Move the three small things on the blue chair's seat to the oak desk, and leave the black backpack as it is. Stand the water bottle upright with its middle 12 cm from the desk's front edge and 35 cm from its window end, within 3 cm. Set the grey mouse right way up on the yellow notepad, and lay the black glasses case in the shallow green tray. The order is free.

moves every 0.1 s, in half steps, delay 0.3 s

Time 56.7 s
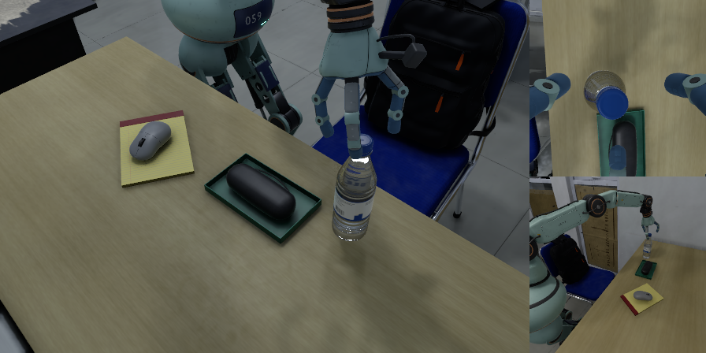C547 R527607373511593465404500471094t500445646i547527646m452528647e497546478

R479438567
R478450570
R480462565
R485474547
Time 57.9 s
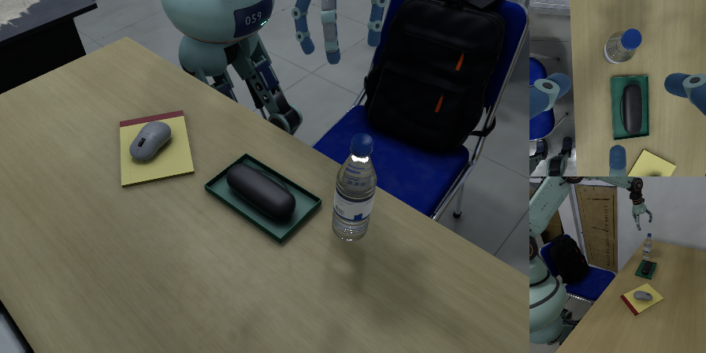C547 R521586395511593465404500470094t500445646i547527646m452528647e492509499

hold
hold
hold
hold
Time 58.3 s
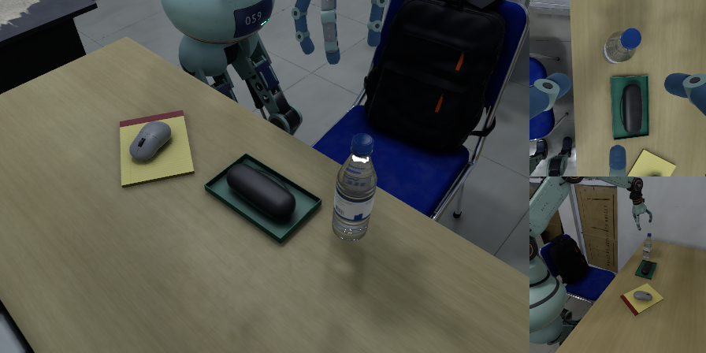C547 R521586395511593465404500471094t500445646i547527646m452528647e492510499

hold
hold
hold
hold
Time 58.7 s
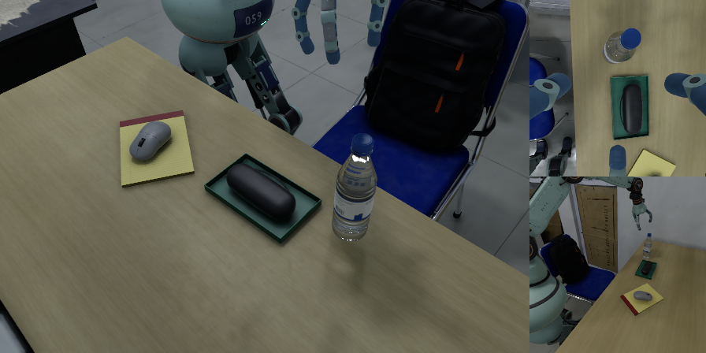C547 R521586395511593465404500471094t500445646i547527646m452528647e492510499

hold
hold
hold
hold
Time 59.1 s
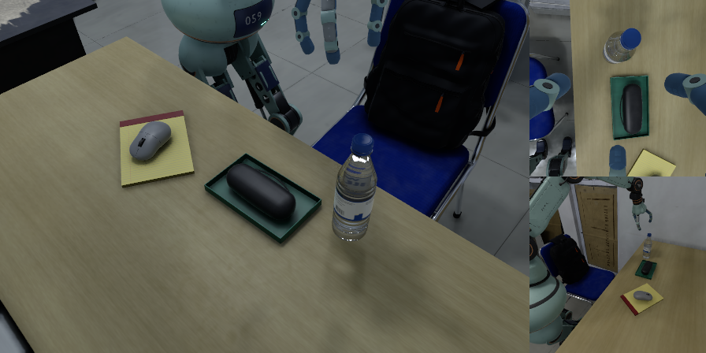C547 R521586395511593465404500471094t500445646i547527646m452528647e492510499

done
